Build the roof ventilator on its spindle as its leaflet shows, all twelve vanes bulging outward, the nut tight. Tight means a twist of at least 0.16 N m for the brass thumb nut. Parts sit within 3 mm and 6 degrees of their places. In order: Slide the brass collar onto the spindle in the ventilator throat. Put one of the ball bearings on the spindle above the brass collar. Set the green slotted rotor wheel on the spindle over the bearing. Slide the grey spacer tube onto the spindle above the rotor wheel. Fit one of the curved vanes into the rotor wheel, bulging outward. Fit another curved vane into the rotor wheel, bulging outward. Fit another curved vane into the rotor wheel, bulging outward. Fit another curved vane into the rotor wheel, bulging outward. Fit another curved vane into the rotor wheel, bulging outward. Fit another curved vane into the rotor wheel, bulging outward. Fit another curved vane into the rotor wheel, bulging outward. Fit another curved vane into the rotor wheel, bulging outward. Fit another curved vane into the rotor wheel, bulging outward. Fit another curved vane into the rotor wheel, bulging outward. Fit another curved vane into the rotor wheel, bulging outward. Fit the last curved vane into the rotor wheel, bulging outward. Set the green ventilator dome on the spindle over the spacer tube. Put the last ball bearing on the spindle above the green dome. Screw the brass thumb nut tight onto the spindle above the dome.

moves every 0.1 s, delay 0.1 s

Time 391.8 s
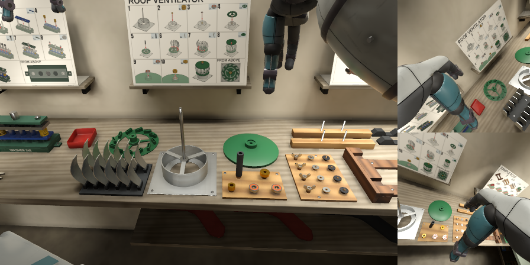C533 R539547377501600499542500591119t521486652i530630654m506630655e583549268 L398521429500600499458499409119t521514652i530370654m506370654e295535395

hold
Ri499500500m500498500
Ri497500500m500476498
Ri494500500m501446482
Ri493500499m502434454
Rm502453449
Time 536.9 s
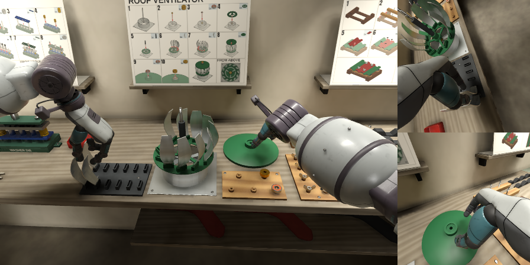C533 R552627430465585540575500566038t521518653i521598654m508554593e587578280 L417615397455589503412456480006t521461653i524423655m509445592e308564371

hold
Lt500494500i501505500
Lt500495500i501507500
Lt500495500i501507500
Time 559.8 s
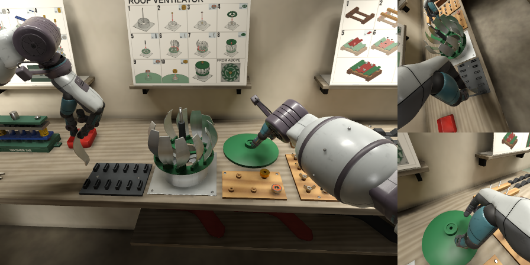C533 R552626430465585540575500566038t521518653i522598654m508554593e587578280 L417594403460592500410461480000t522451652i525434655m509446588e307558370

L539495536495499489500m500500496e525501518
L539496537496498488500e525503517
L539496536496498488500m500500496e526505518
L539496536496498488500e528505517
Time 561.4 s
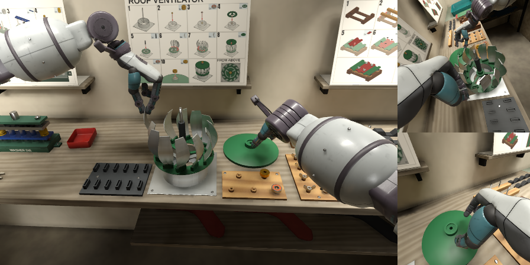C533 R552627431465585540575500566038t521518653i522598654m508554593e587578280 L458593429489598482403485481000t522451652i525434655m509444579e339560388

L504504500
L504503500500500498500
L505504500
L504504500500500499500
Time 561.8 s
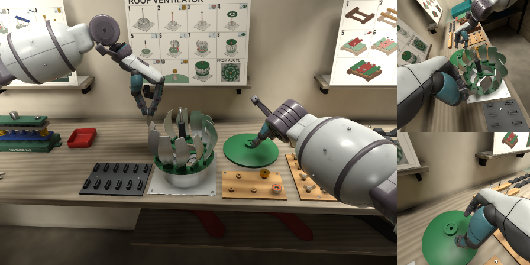C533 R552627431465585540575500566038t521518653i522598654m508554593e587578280 L460594429491598482402488482000t522451652i525434655m509444579e339562389

L502505500
L502505500
L504504501500500502500
L506501501500500505500
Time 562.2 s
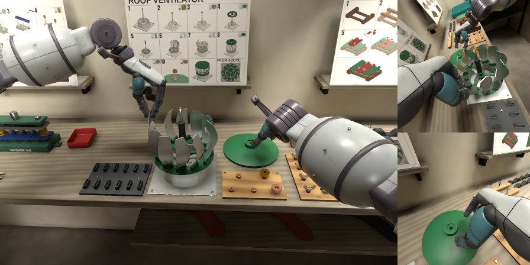C533 R552627431465585540575500566038t521518653i522598654m508554593e587578280 L461596429491598482402488482000t522451652i525434655m509444579e340563389

L508499501500500507500
L508499500501500507500
L507498501501500507500
L506498500501500507500
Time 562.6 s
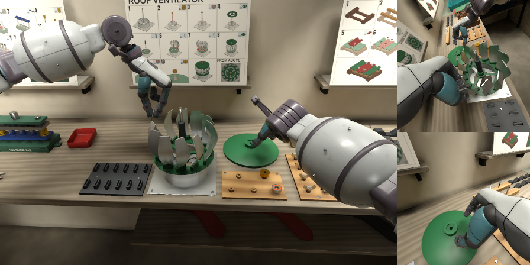C533 R552627430465585540575500566038t521518653i522598654m508554593e587578280 L463596429482597482404479482000t522451652i525434655m509444579e346561391

L507499500500500507500
L507499500501500507500e517488503
L507500498503500506500
L506500496505500504500
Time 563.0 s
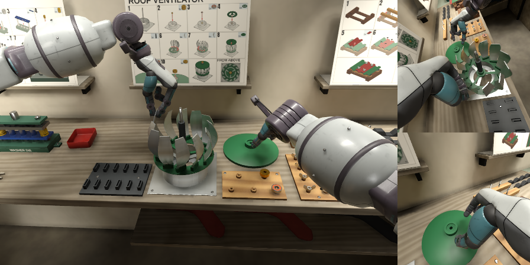C533 R552627431465585540575500566038t521518653i521598654m508554593e587578280 L466595430473595483406470482000t522451652i525434655m509444579e353557392

L504502494506500504500
L503500494506500503500
L502501493506500502500
L502502493506500501500
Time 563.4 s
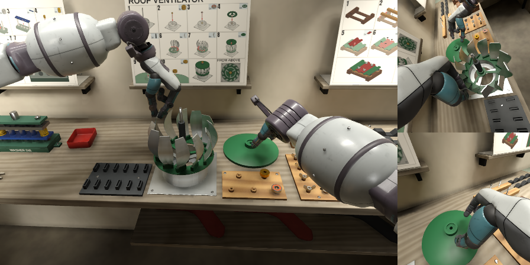C533 R552627431465585540575500566038t521518653i521598654m508554593e587577280 L467596428468594491408467479000t522451652i525434655m509444579e355554392

L502502494506500502500
L502502494505500502500
L503502495504500502500
L503503495503500502500
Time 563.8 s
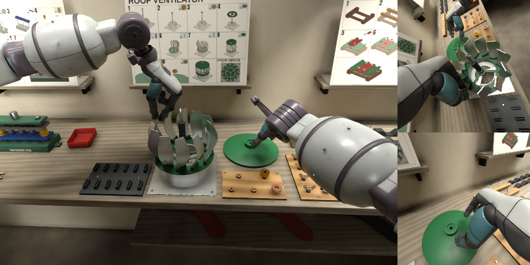C533 R552627430465585540575500566038t521518653i522598654m508554593e587577280 L468597425466594498409466476000t522451652i525434655m509444579e354553392

L502504497502500501500
L501504498t502491498
L499503499
hold
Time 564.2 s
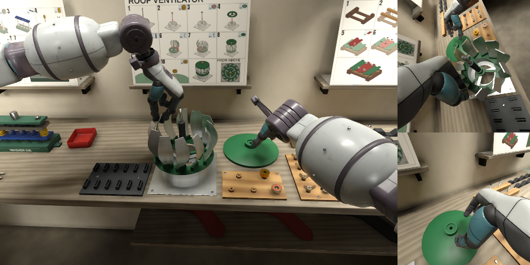C533 R552627430465585540575500566038t521518653i522598654m508554593e587577280 L468598424465594501409466475000t522451653i525434655m509444579e355552392

hold
hold
hold
R495504506 Lt501495498i501506498
R489509512 Lt500499500i500501500
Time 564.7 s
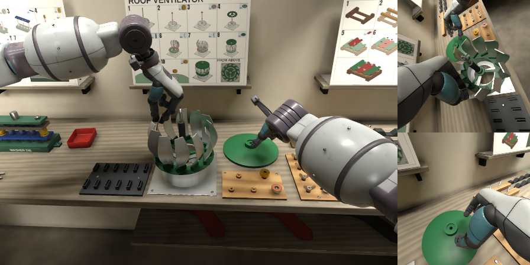C533 R552627431465585540575500566038t521518653i521598654m508554593e587577280 L468598424465594500409466475000t522451653i525434655m509444579e354553392

R483514517 Lt500501500i500499500
R483517518 L500501501
R488517513 Lt500501500i500499500
R494516506 Li500499500
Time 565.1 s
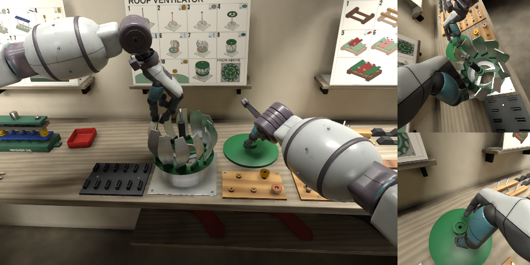C533 R546633437465585540575500566038t521518653i522598654m508554593e584580287 L468599424465594500409466475000t521452653i525432655m509444579e354553392

R498509502 Lt500504500i499496500
L501497500t501509500i499492500m500501506
L502488500t500508500i499492500m500502509
L503479500t500504500m500501506e506486499
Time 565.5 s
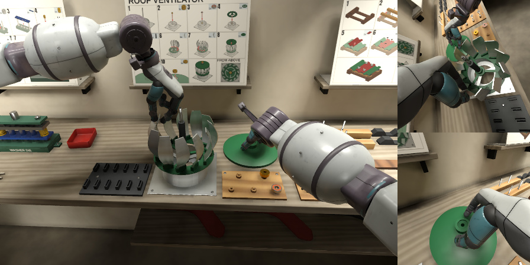C533 R545636438465585540575500566038t522518653i522598654m508554593e582582289 L468598424465594500409466475002t522458653i524427655m509445582e355553392

L494473499m500500503
L482472499m500500503
L465480500
L454490498m500500503
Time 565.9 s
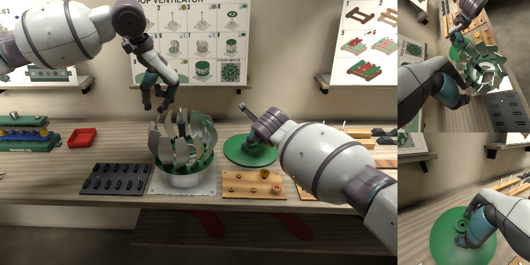C533 R545636438465585540575500566038t522518653i522598654m508554593e582583289 L464587424465594501409466475005t522460653i524423655m509446588e353548391

L449497496500499501500m500500503e456504486
Rt499500500 L450499493e455502483
Rt499500500 L451500489m500499503e455503481
L451502487
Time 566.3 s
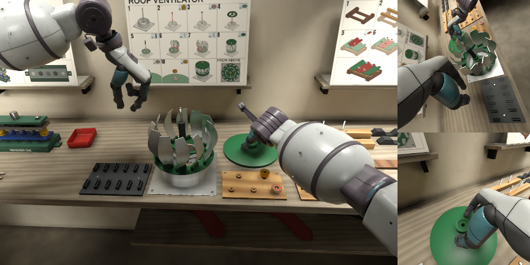C533 R545636438465585540575500566038t522518653i522598654m508554593e582583289 L443586422465594501409466475005t522460653i524423655m509446592e336549385

Rt498500500 L452502486
L454503486
L463502488
Rt498499501 L475502492
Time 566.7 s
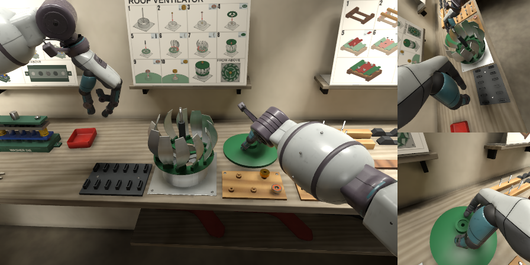C533 R545636438465585540575500566038t522518653i522598654m508554593e582583289 L424586416465594501409466475006t522460653i524423655m509445593e318553376

L488501497
hold
Rt498499500 L500500500
hold
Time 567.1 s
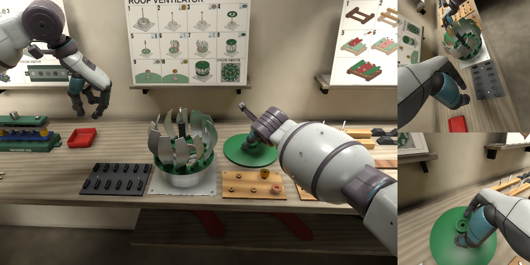C533 R545635438465585540575500566038t522518654i522598654m508554593e582583289 L419587414464593501409466475006t522460653i524423655m509445593e312554373

Rt499501499i500498500
Rt500505499i500495500
hold
Ri500495500
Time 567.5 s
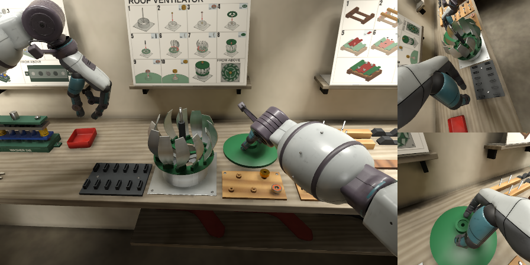C533 R545635438465585540575500566035t522519653i522595654m508554593e582583289 L419587414464593501410466475006t522460653i524423655m509445593e312554373

Rt499504500i500496500
Rt499504500i500496500
Ri500495500
Rt499504500
Rt499504500i500495500
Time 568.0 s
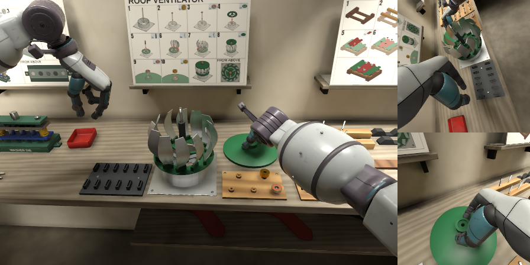C533 R545635438465585540575500566028t522523653i522590655m508554593e582583289 L419587414464593501410466475006t522460653i524423655m509445593e312554373

Rt499505500i500501500
Rt499505500i500501500
Rt499505500
Rt499506500
hold
Rt499506500
Rt499505498i500495499
Rt500514496i502486497m500500497
Rt500522494i503477495m500499496
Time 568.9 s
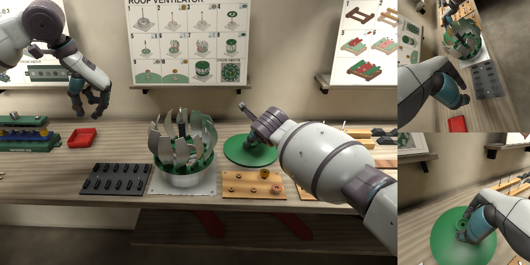C533 R545635438465585540575500566022t523530653i522590655m509554593e582583289 L419587414464593501410466475006t522460653i524423655m509445593e312554373

R500499500t500523494i503477495
R500488500m500500496
R500473500t501520495i503481496m500500496
R500456500t501516496i502485496m500500496 L500500500
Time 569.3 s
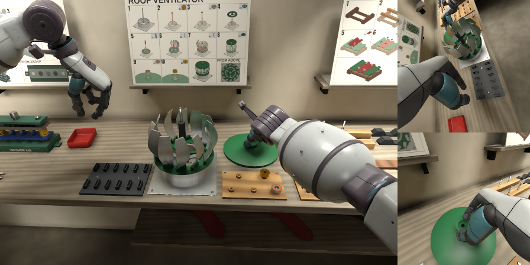C533 R545632438465585540575500566008t522539651i523580653m509554587e583582289 L419587414464593500410465475006t522460653i524423655m509445593e312554373

R498448500t501511497i502490497m500500496e501474501
R496442499t501512497i502489497m500500496e500470502
R493442498t501513497i502488497
R491443497t502514496i502487496m500501498
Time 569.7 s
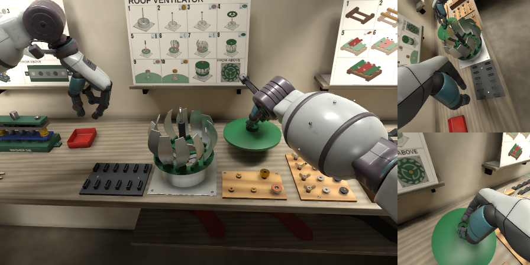C533 R544611438466585540575499566008t521539652i524580653m509554582e583573289 L419587414464593500410465475006t522460653i524423655m509445593e312554373

R489445497t502515496i502486496
R488444496t502515495i502485495m500502498
R485446495t502516495i502484495e495472505
R478450491t502517495
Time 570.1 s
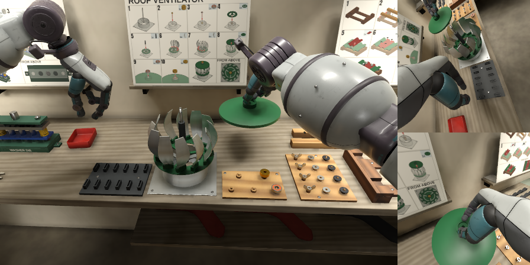C533 R540589437466585540575499566008t521539652i524580653m509555580e582563290 L419587415464593500410465475006t522460653i524423655m509445593e312554373

R469457487m500500499
R460470482
R453484479
R450495478
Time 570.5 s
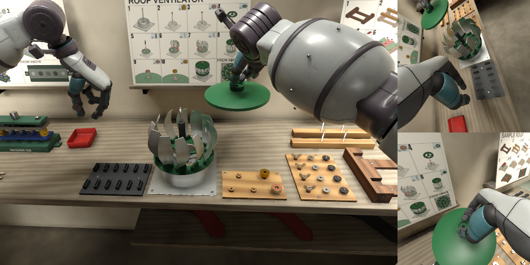C533 R526573431466585541576499565008t521539652i524580653m509556579e580554292 L419587414464593501410465475006t522460653i524423655m509445593e312555373

R449500477e494491507
R449502477e493492509
R450502477e491491511
R451505477 Le499498499
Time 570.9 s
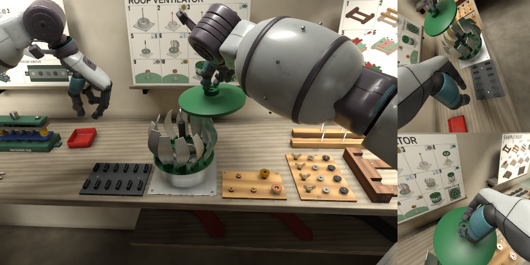C533 R506572422466584542576498565004t522547650i523587655m509556579e578550294 L419587415464593500410465475006t522460653i524423655m509445593e312554373

R451509478t501507498i502482495
R462506482t500506498
R477506488t499487505i498512504m500499514
Rt498491505i498509504
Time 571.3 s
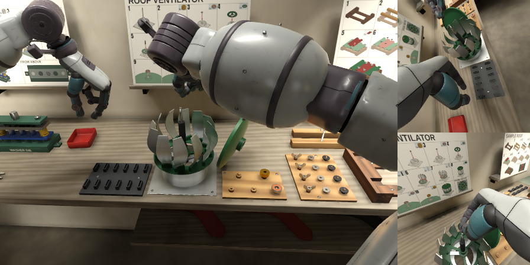C533 R488574413466585541576499566000t523553649i525568651m509555579e574548299 L419587414464593501410466475006t522460653i524423655m509445593e312554373

Rt499494504i499506503
R500500500t500503501i500499501
Rt500506500i500496500
R500500500t500506500i501495500
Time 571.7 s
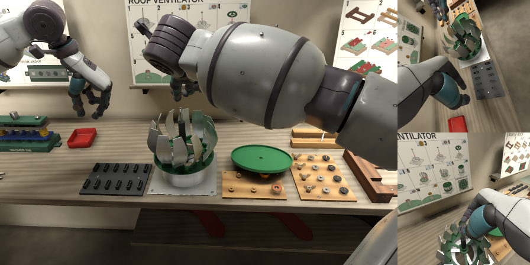C533 R487575412465585540575499566000t521546653i524576655m509555593e574548300 L419587414464593501410465475006t522460653i524423655m509445593e312554373

Ri501495500
Ri501495500
Ri500495500
Rt500501500i500495500
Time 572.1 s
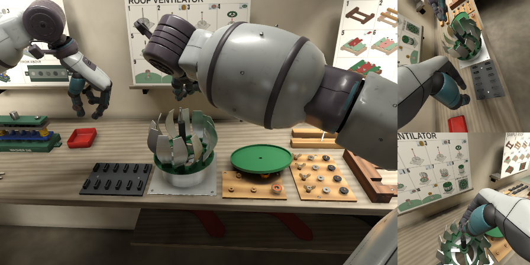C533 R487575413465585540575499566000t522551653i525570655m509555593e574548300 L419587414464593501410465475006t522460653i524423655m509445593e312554373

Rt500503499i500496499
R500500500500501500500t501508497i501494497m500500499
R503501497500505500500t500502499i500500499
R507502494500510500500t500489500i499510500m500499500
